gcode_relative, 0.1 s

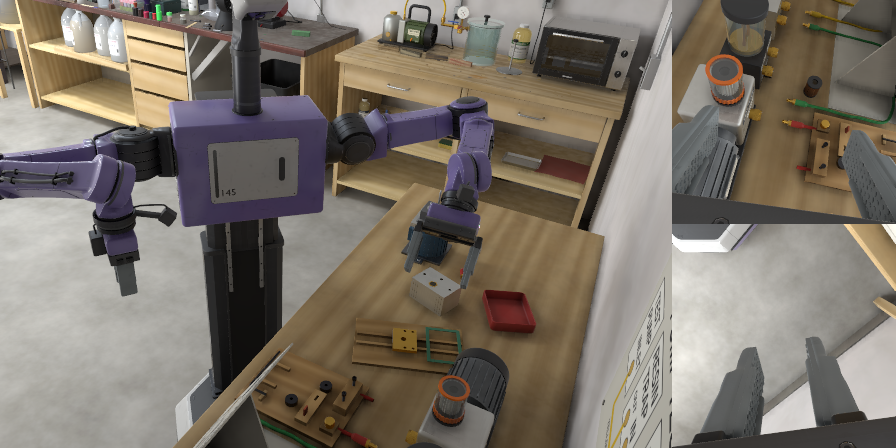R 352 -282 277, 0 -1 -100, 98 19 0, 34. L 524 262 333, 58 -50 -64, -66 -75 0, 94. Base. Camera 1231 -188 934, -80 28 -53, 30 95 6

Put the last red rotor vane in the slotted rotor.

T1 G91 G1 X2.8 Y20.7 Z11.9 A0.2 B-0.1 C2.2 S33.8
